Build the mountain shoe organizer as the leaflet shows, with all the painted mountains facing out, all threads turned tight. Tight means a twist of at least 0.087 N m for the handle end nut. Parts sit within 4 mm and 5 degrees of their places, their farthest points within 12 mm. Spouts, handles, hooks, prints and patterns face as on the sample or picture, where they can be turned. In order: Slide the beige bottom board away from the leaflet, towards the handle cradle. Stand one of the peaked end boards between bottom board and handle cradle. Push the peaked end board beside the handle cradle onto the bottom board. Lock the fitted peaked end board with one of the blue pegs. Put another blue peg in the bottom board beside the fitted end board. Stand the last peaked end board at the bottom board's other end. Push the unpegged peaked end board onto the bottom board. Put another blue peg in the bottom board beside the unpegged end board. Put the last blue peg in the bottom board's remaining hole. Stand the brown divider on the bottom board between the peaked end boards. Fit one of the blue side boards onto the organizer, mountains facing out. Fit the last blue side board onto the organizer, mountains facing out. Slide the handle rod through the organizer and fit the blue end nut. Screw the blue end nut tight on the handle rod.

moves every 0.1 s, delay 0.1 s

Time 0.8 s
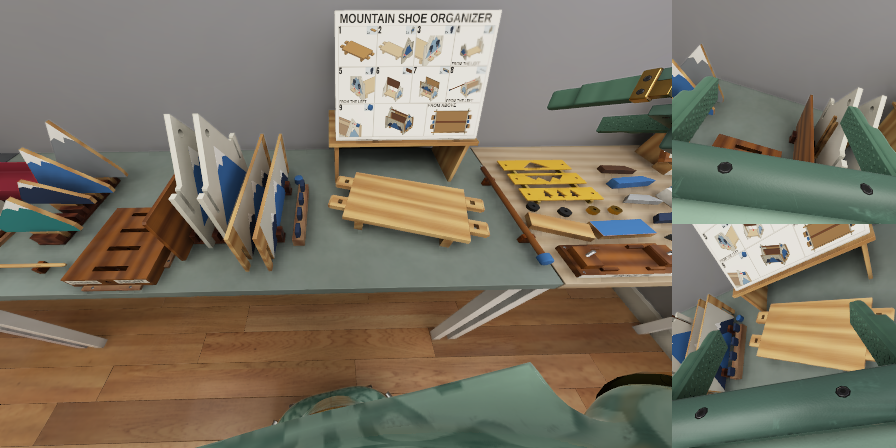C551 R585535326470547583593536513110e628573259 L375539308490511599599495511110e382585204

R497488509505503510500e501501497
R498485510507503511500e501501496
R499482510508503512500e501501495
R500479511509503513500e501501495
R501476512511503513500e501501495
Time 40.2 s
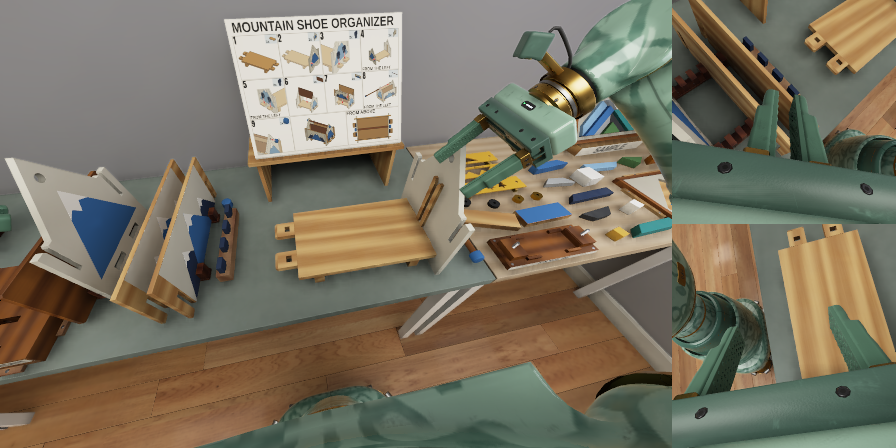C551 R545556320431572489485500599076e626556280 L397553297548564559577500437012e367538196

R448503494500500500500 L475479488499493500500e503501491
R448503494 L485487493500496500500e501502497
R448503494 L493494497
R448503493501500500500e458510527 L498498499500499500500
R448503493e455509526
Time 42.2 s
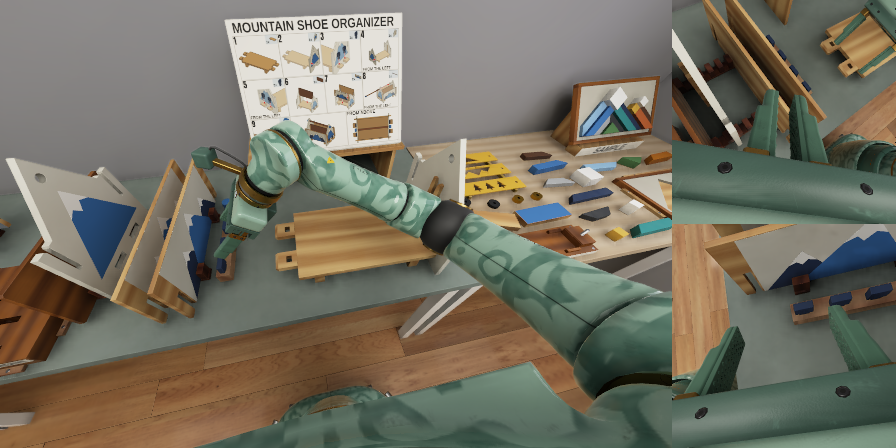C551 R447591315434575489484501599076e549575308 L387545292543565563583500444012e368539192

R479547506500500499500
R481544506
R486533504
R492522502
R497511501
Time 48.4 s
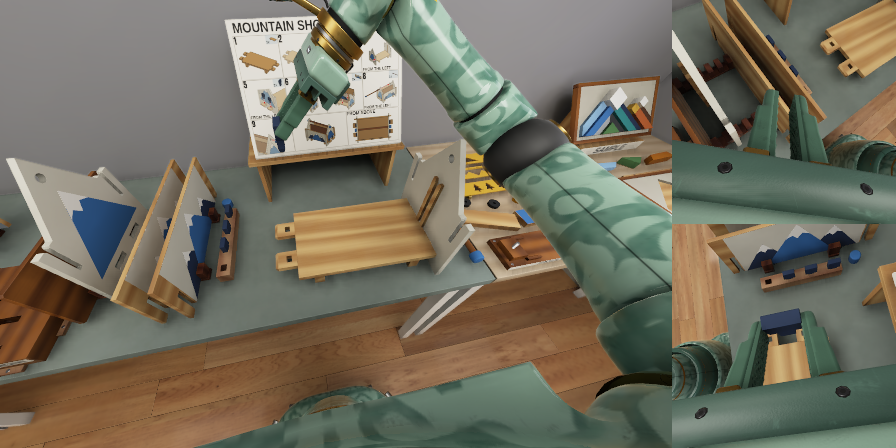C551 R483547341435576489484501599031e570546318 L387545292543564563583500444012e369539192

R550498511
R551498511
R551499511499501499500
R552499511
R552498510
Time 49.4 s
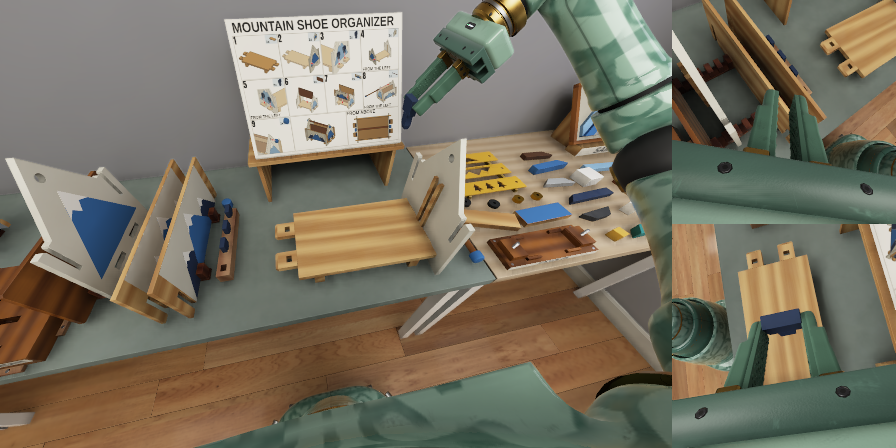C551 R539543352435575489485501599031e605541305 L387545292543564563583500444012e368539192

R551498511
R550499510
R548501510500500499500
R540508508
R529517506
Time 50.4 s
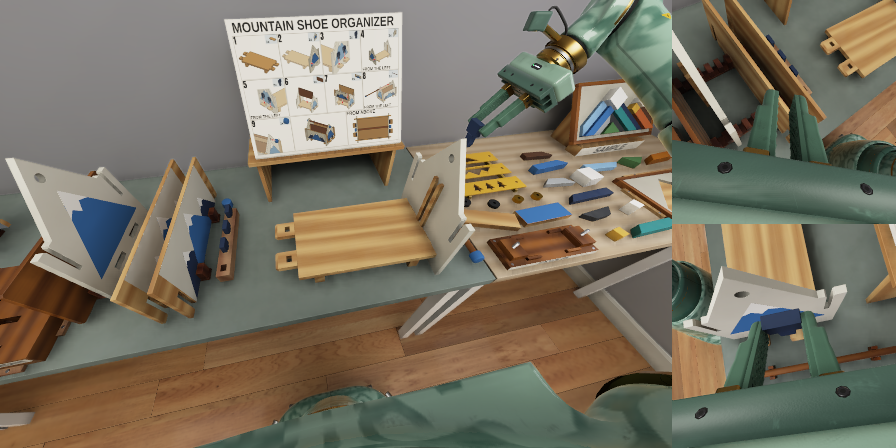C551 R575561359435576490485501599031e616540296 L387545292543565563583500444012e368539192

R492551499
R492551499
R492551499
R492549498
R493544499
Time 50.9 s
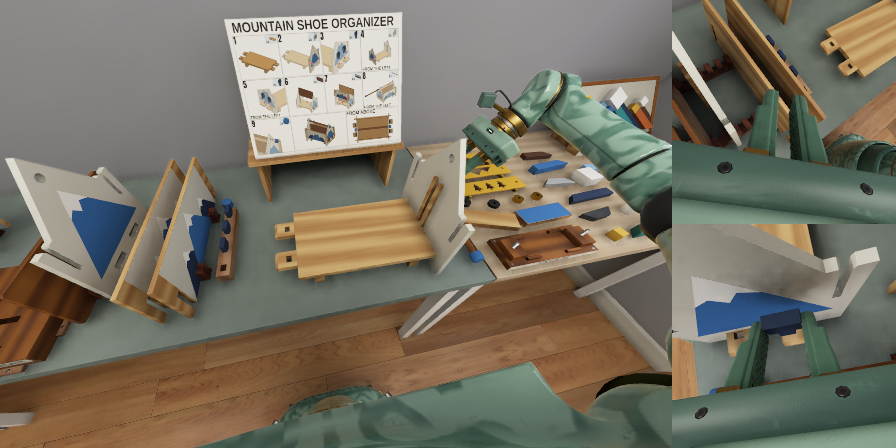C551 R570590359436576490485501599031e616554294 L387545292543564563583500444012e368539192

R495533499
R497521499500500501500
R499510499
hold
hold
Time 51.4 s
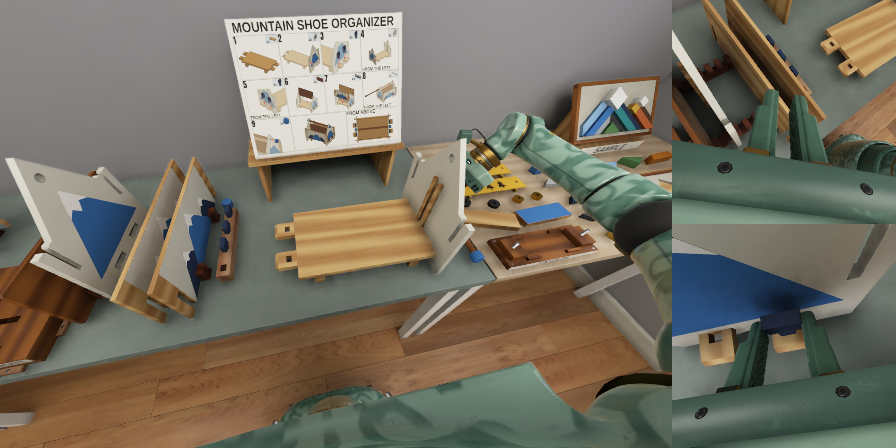C551 R568606359435575490485501599031e614561293 L387545292543564563583500444012e368539192

hold
R500499500
hold
R499498500
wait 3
R496503498
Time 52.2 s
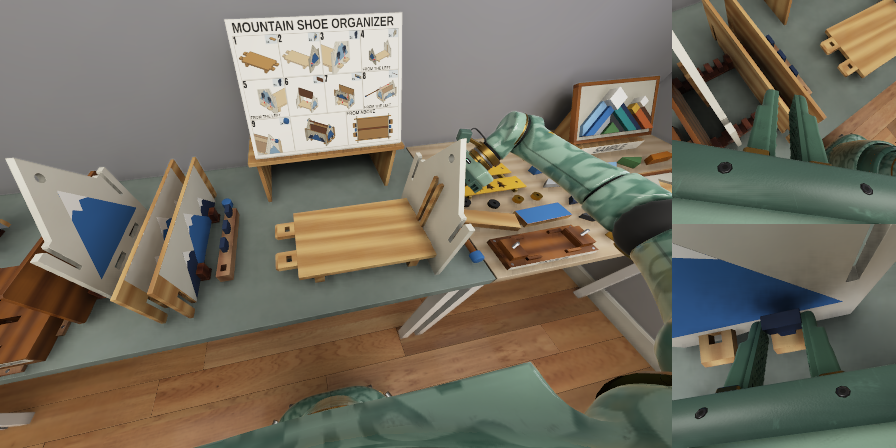C551 R567606359435575490485501599031e614561293 L387545292543564563583500444012e368539192

R493506497
R493507498
R496508499501501500500
R498509499
R500511499500500500500
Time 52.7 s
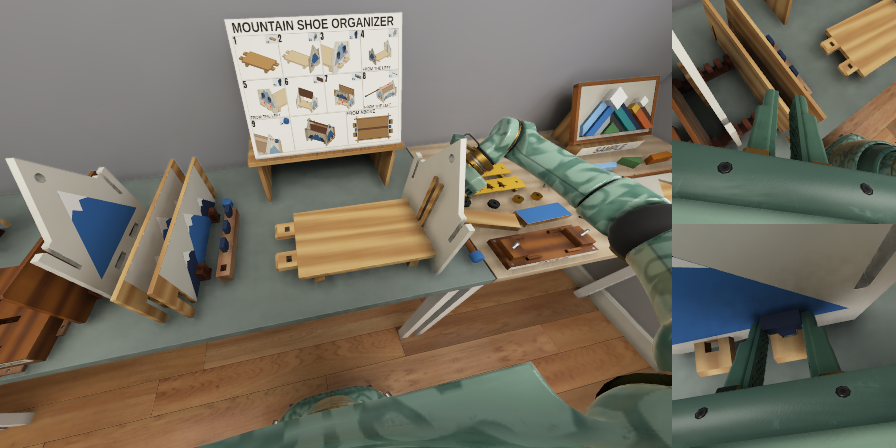C551 R565609358435575490486501599031e613563293 L387545292543564563583500444012e368539192

R500514499
R500519499
R500522499
R500521499
R500517499
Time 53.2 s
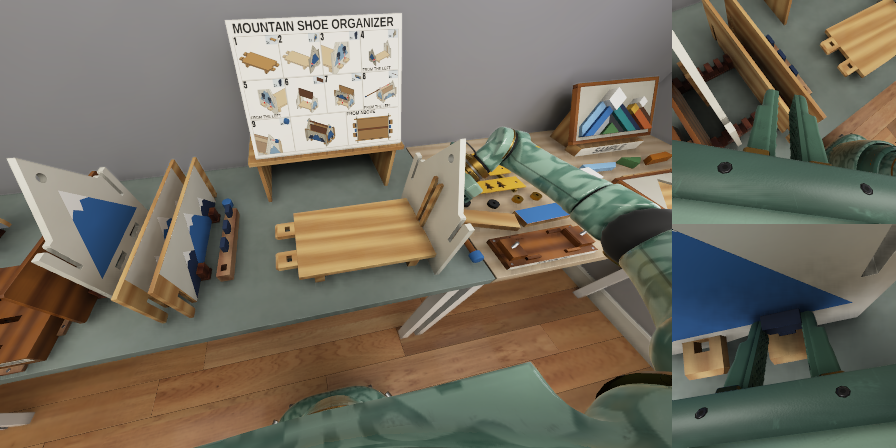C551 R565614359434574491486500599031e612565293 L387545292543564563583500444012e368539192

hold
R500505499
R500502499
R500501499
hold
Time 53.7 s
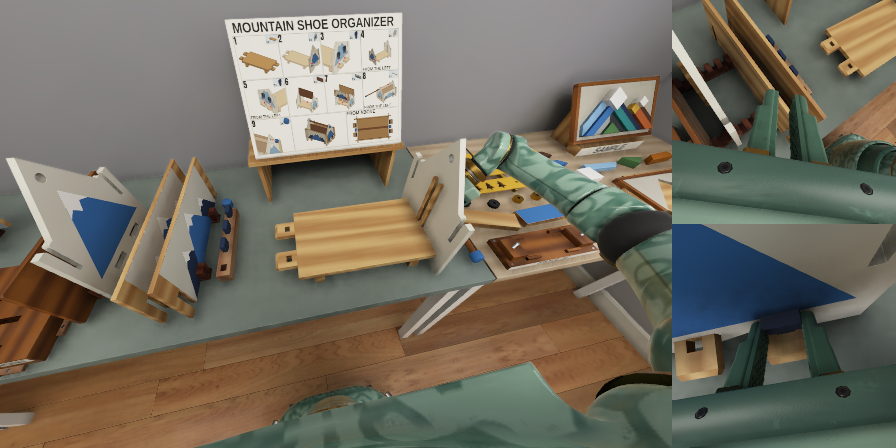C551 R565616358434575491486500599031e612566293 L387545292543564563583500444012e368539192

hold
R500501499500500499513
hold
hold
hold
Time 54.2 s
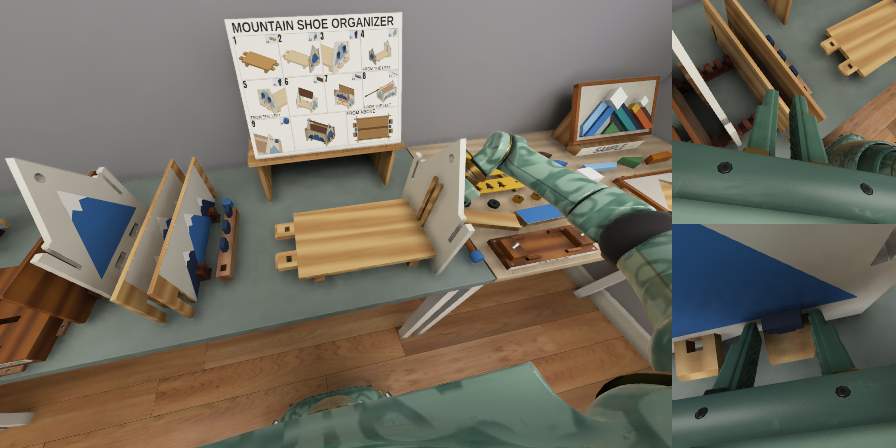C551 R565616358435576491486500599044e612566293 L387545292543564563583500444012e368539192

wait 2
R504490501
R508480502
R512473503499499501500
R515467506
R516462509500500500500
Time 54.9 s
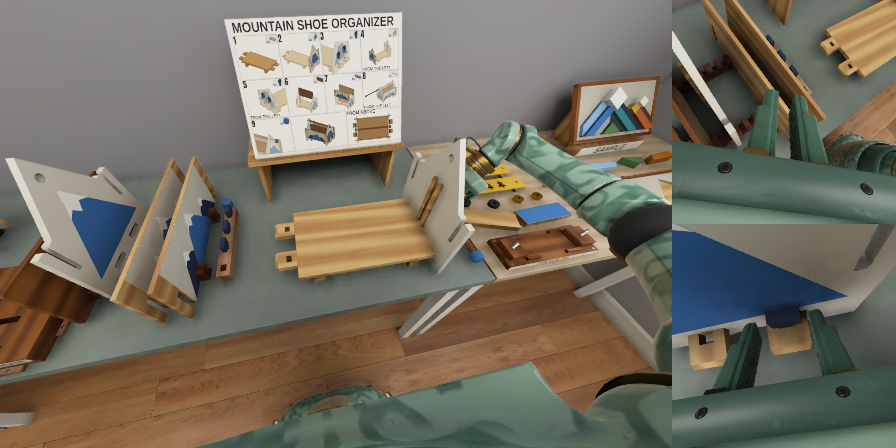C551 R568609359435575490485501599044e613562293 L387545292543564563583500444012e368539192

R516461511
R513466510
R509475507
R505487504
hold
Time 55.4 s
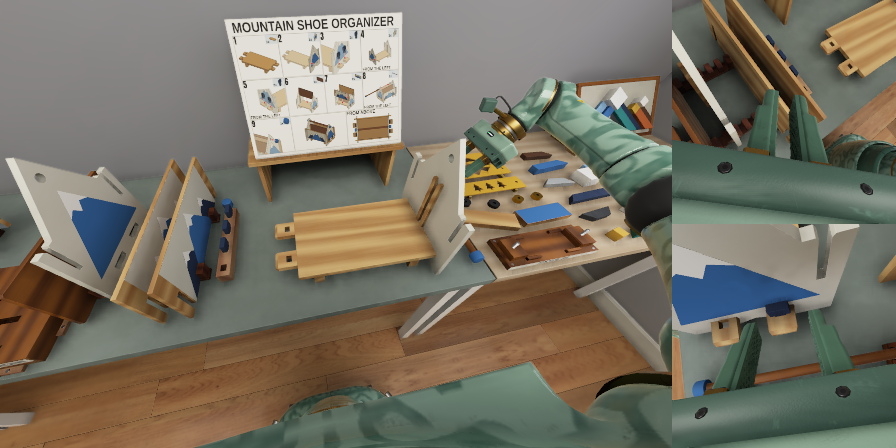C551 R576590364435575490485500599044e613552297 L387545292543564563583500444012e368539192

hold
R500500499
R500499499 L500499499
R500494499e499495500 L500494499e501487496
R500486499e498484499 L501486499e502472492
R501479499e497475499 L501480498e502464492
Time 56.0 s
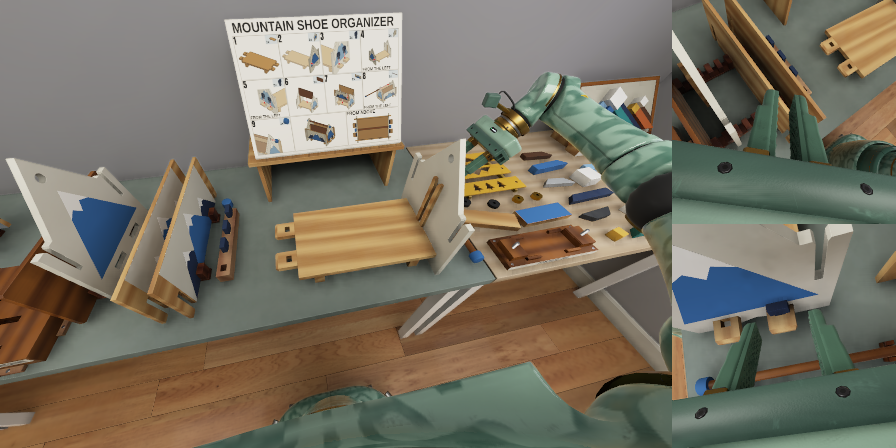C551 R576589364435575490485501599044e612551297 L387545292543564563583500444012e369538191

R501474499e497472499 L500475498501500500500e502464494
R500476500e497475499 L500476499e501469496
R500482500e496479499 L501481500e501475498
R500484500e496480499 L500483500e500477498
R500484500e495481499 L500484500e500477498
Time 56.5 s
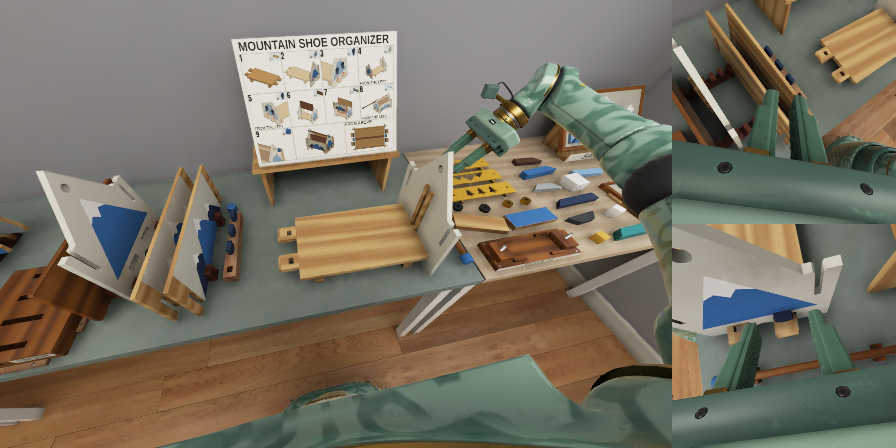C551 R575587368435575490485500599044e610548301 L386543296543564564583500444012e369530192

R500483499e495480500 L500484500e500476498
R500483499e495479500 L500483500e500474498
R500484500e493478501 L500483500e501472498
R500489500e492480501 L500487500499500500500e501472498
R500495501500500499500e495489501 L500495500e501480499
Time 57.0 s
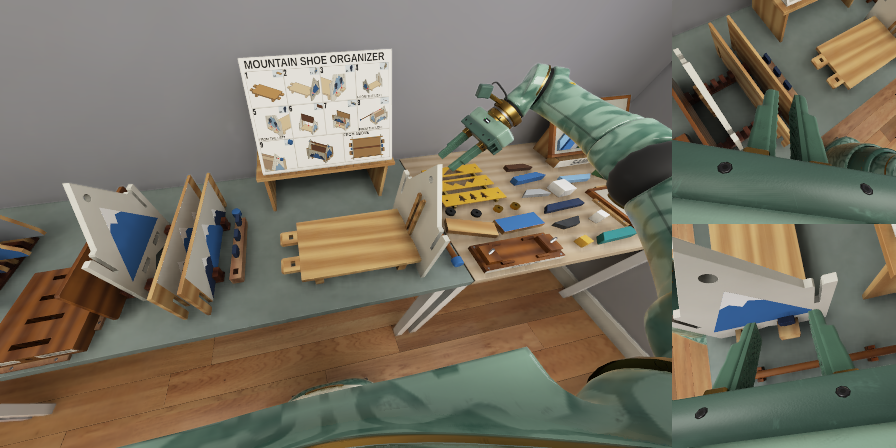C551 R574588372434575490485500599044e606547305 L386544300543564564583500444012e368527195

R500500500e499497500 Le502492499
L500500501
hold
hold
hold
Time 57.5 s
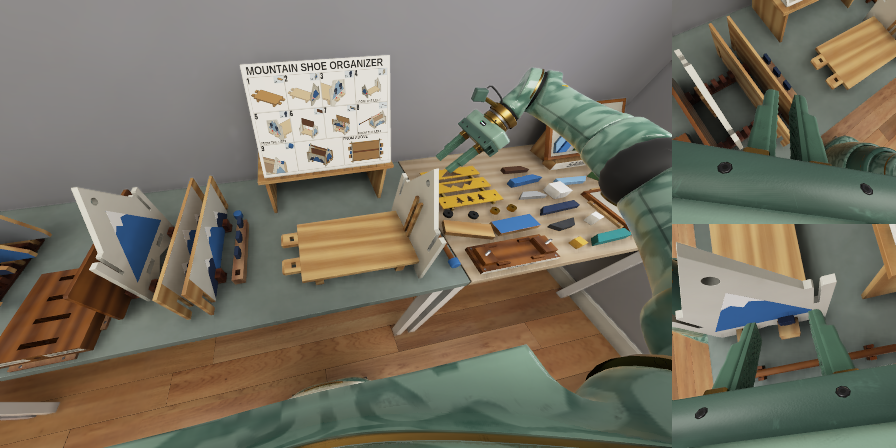C551 R574590373435575490485501599044e605546306 L386546301543565563583500444012e368524196

R500499500 B503503500
B509507500
B514512500
B519516501
B523519501
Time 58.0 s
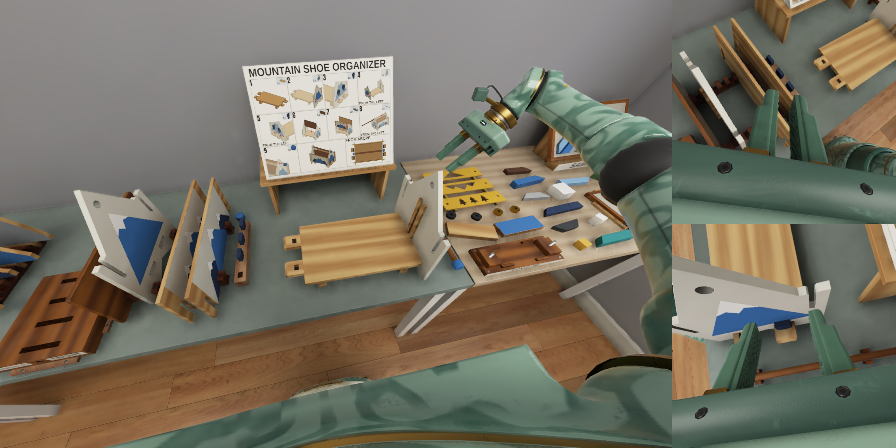C551 R574590373435575490485500599044e604546307 L385545301542565563583500444012e368524196

B525521500
B525521500
B523520501
B521518501
B517515500
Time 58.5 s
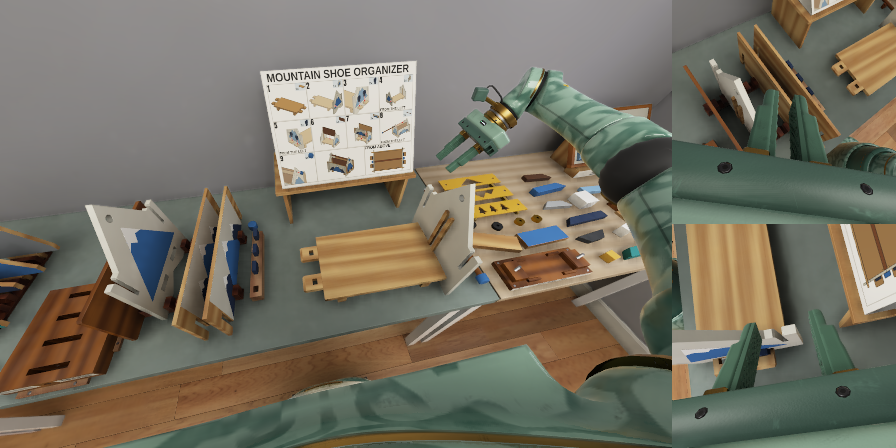C551 R574590373435575490485501599044e605546306 L386546301543565563583500444012e369524196

B513511500
B507506500
hold
hold
R495502496
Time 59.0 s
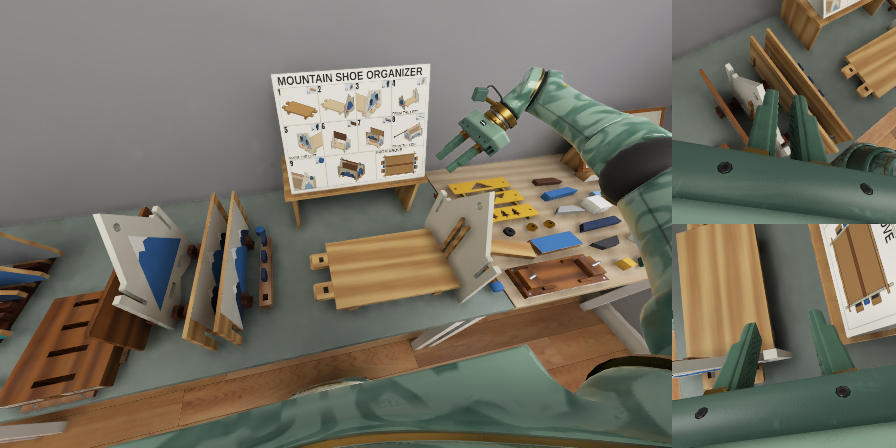C551 R574590373435576490485501599044e605546306 L386546301543565563583500444012e369524195

R486506494
R474511489
R465514484
R459516480
R456517479
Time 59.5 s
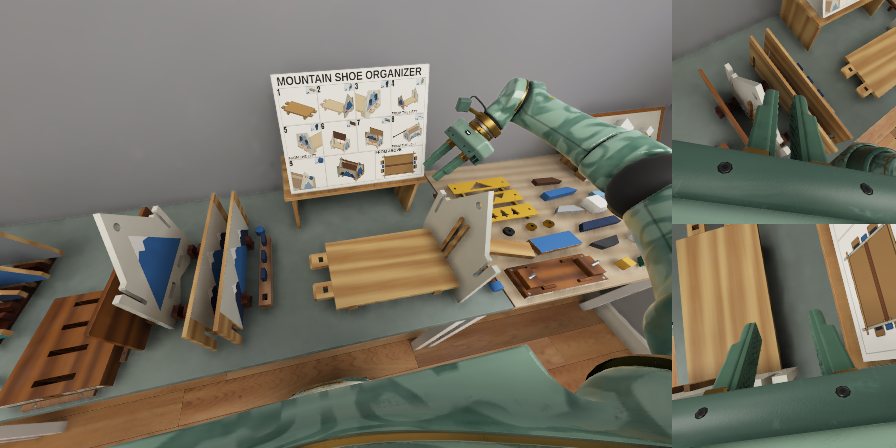C551 R564595369436576490485501599044e609551303 L386546301543565563583500444012e368524196

R456518480
R456518480
R456518479
R456517480501500501500
R456517480
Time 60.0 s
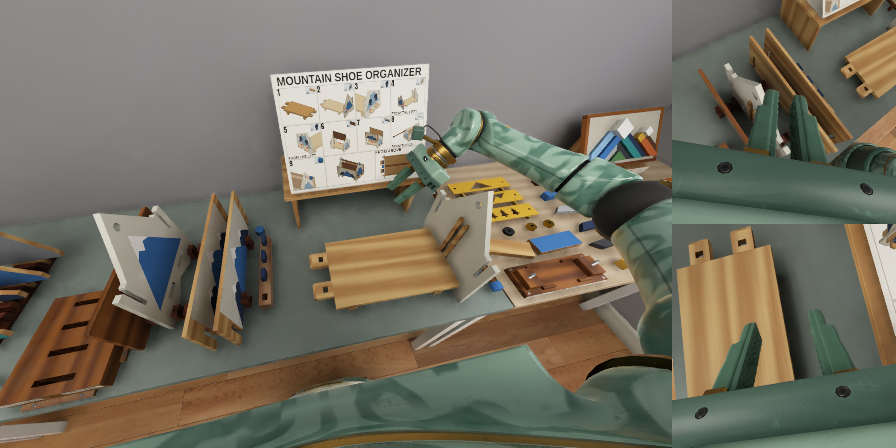C551 R539605358436576490485501599044e608559300 L386546301543565563583500444012e368524196

R456517480500500501500
R456517480500500502500
R457517480500500502500
R456517479500500503500
R456517479499500503500
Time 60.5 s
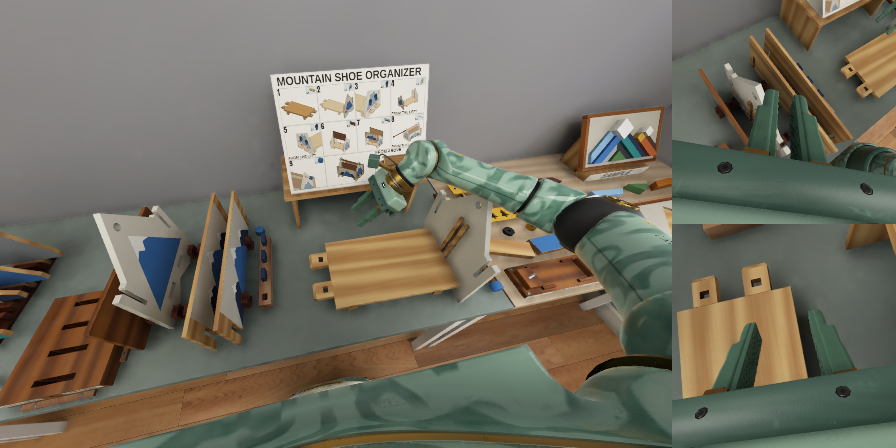C551 R514615348434575490485501599044e601568302 L386546301543565563583500444012e368524196

R456517480499500503500
R456517480500500504500
R456517480500500504500
R456517480500500504500
R456517480500500503500
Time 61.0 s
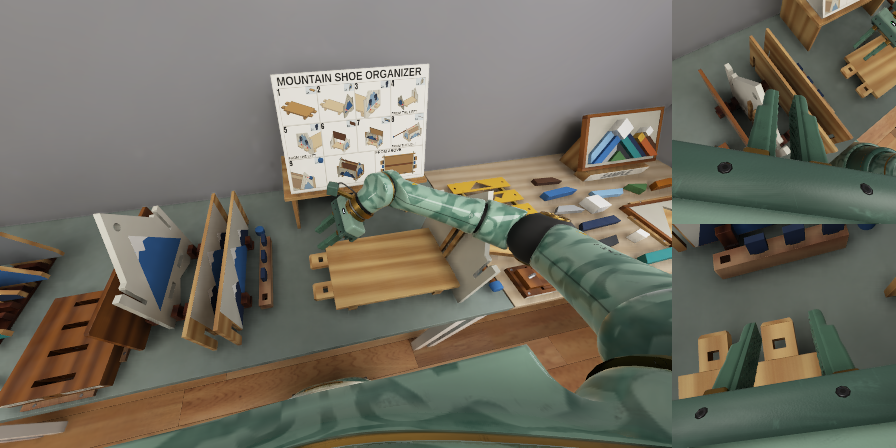C551 R489625337430570489485501599044e587579303 L386546301543565563583500444012e368524196

R457517481500500503500
R457517480500500504500
R457516480500500504500
R462514483500500503500
R470511487500500502500
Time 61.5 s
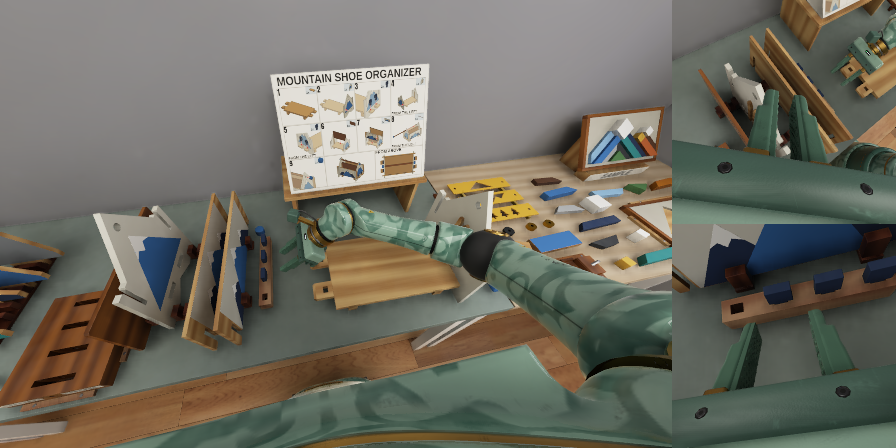C551 R464635327425565488484501599044e569588301 L386546301542565563583500444012e368524196

R484507492
R496502498
R501500500500500500500
hold
R500501500
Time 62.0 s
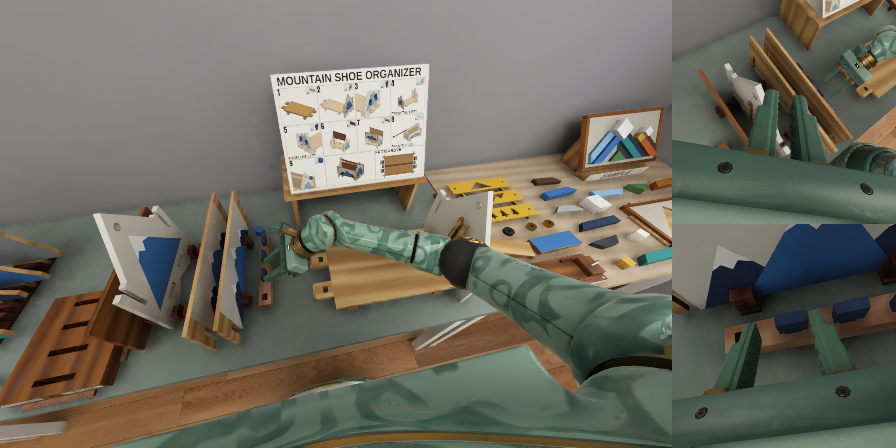C551 R456638323424564487484501599044e562591300 L386546301543565563583500444012e368524196

R498506500
R495513499
R494516499
R494515499
R497509499
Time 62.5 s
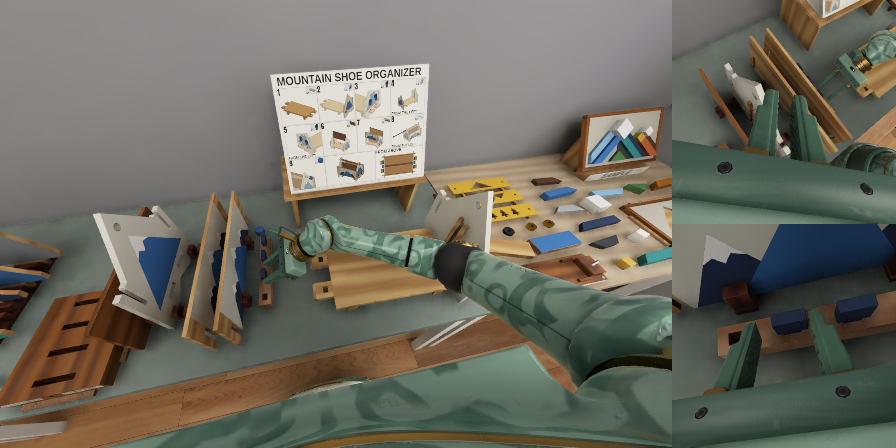C551 R454643323424564487484501599044e559592298 L386546301543565563583500444012e368524196

hold
hold
hold
R500499500500500500460
R500499500500500500460
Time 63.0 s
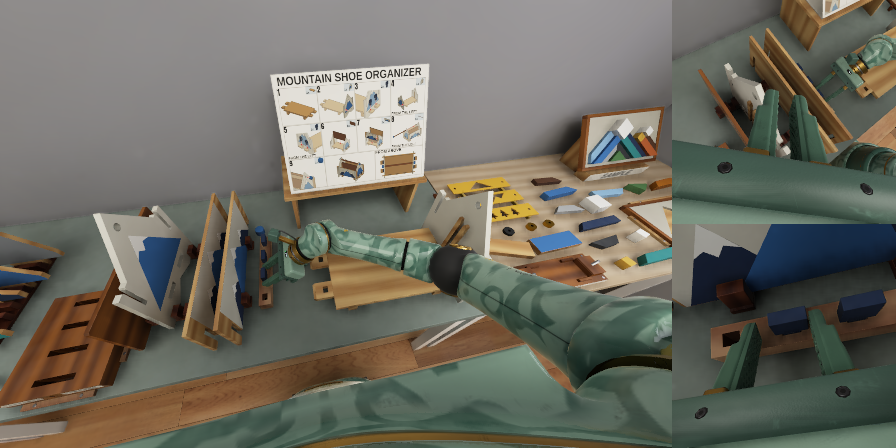C551 R453646323424564487484501599044e557593297 L386546301543565563583500444012e368524196

R500500500500500500460
hold
hold
hold
hold
R500492497
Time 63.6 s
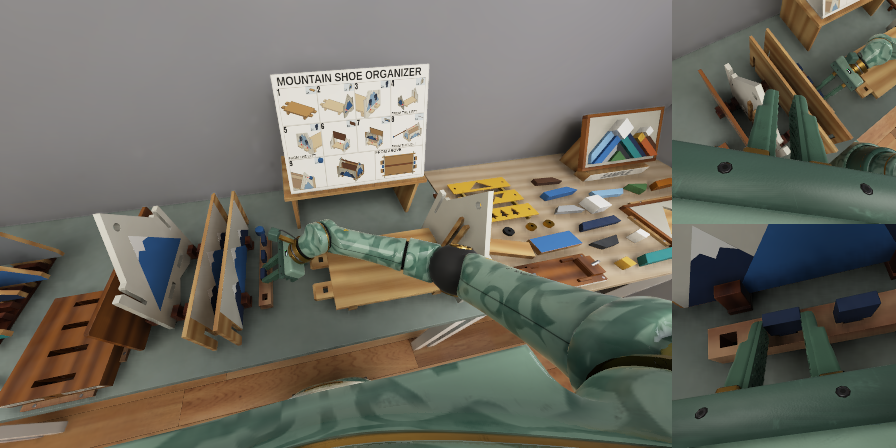C551 R453646323424564488484500599031e557593297 L386546301543565563583500444012e368524196

R501484497
R503476497
R508473496
R525474496
R540477495
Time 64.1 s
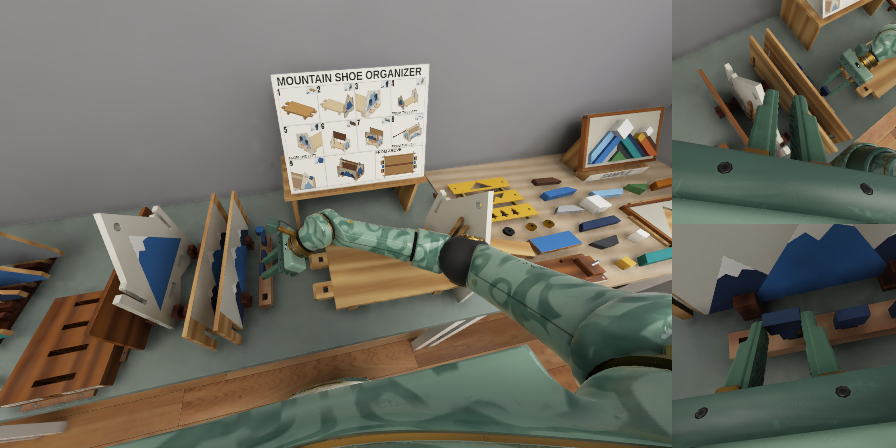C551 R456635322424564488484500599031e562590300 L386546301543565563583500444012e369524196

R547478494e548495496
R548479494e548493493
R547480494
R547479494
R548479494
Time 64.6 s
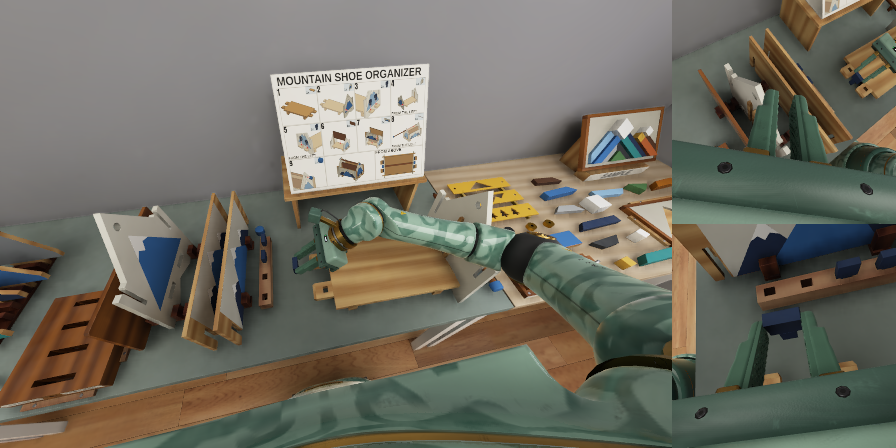C551 R482623319424564488484500599031e587585298 L386546301543565563583500444012e368524196

R547480494
R547480494499500501500
R547479494
R548479495
R547480495
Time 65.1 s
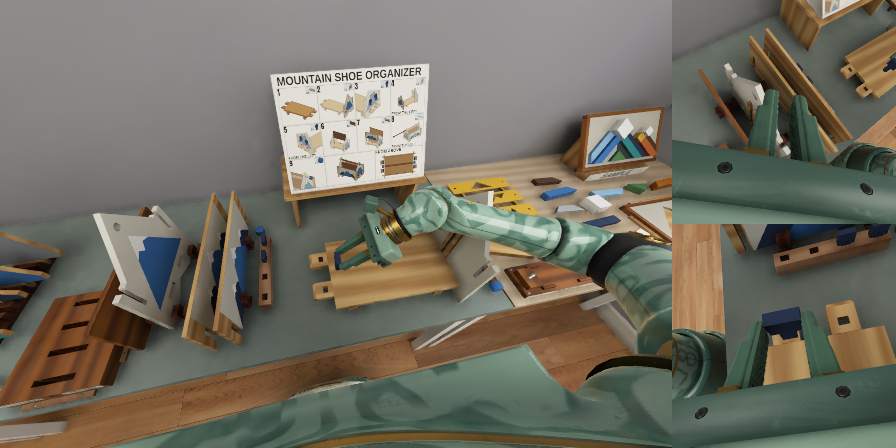C551 R508611315424564488485500599031e611574289 L386545301543565563583500444012e368524196

R547479495
R547479495
R548479495
R548479494499500500500
R548479495
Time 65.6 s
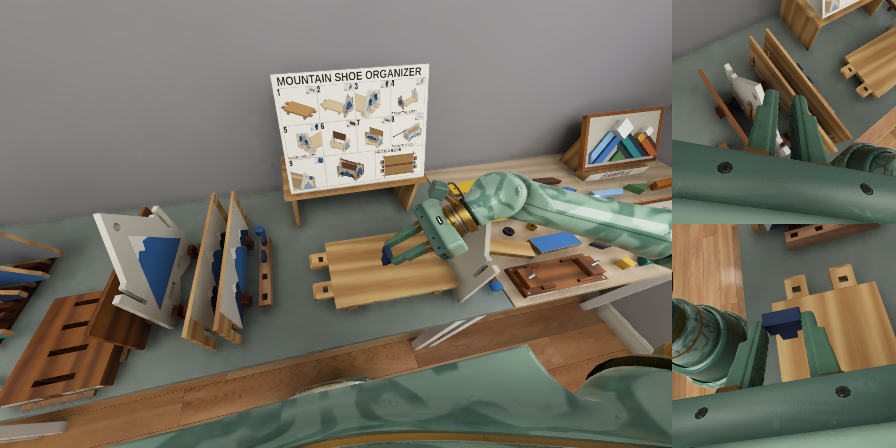C551 R534600312424564488485500599031e629556275 L386545301543565563583500444012e368524196

R547480495
R547481496
R548481497
R549484500500500500500
R550487503
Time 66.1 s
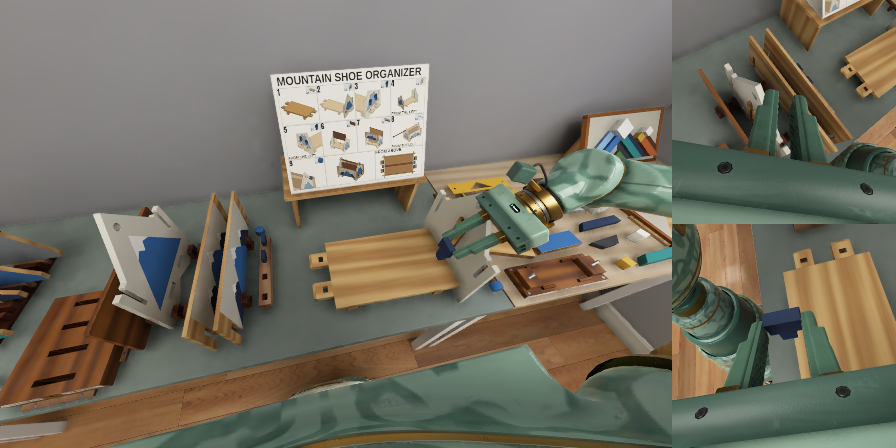C551 R560589309424564488485500599031e637532259 L386545301543565563583500444012e368524196

R551490507
R551492509e500493492
R551494510
R550496510
R544502510
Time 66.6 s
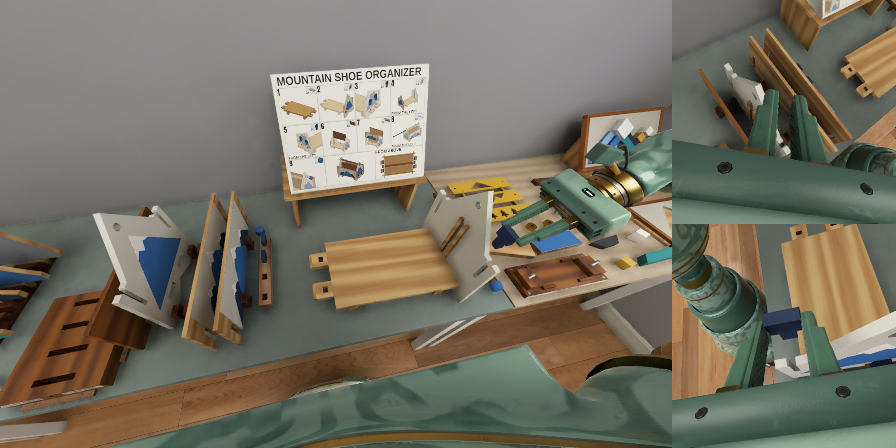C551 R587584312424564488485500599031e637524252 L386545301543565563583500444012e368524196

R534509511499500499500
R521522511
R509533511
R499542511501500500500
R493547511
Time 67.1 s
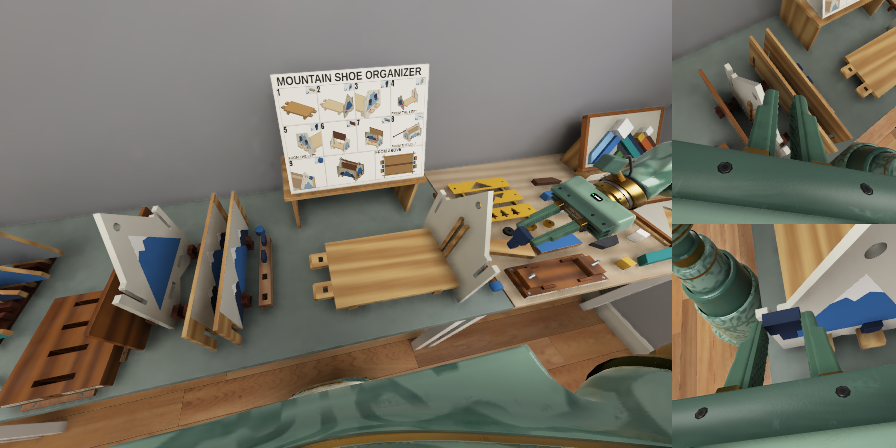C551 R600595318424564488485501599031e637531257 L385545301543565563583500444012e368524196

R490550510
R490549510
R490547510
R491543509
R493531507
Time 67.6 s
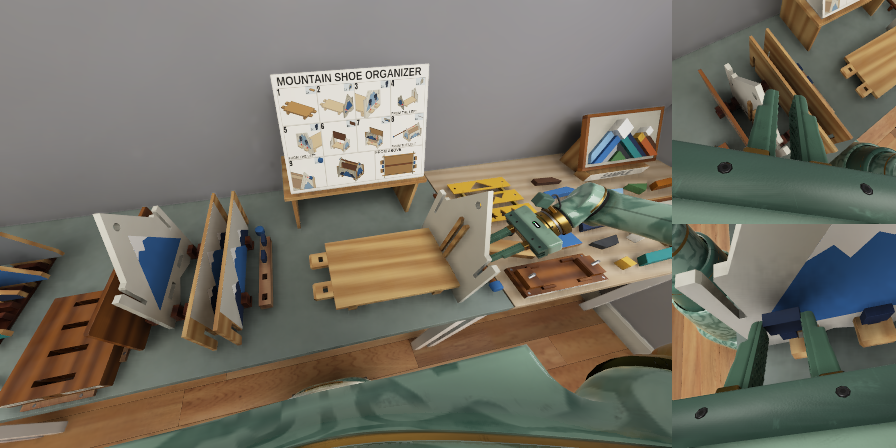C551 R595622324424563488485501599031e634550267 L385545301543565563583500444012e368524196

R496519504
R499509502
hold
hold
R500499499
hold
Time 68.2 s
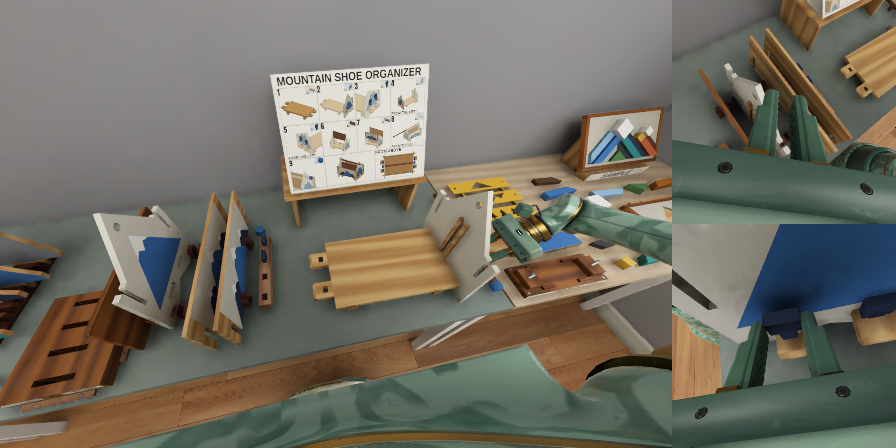C551 R593629326424564488485501599031e631557270 L386545301543565563583500444012e368524196

R499500500
R495501501
R492502501501501499500
R493505500
R497507499500500500500
R499510500
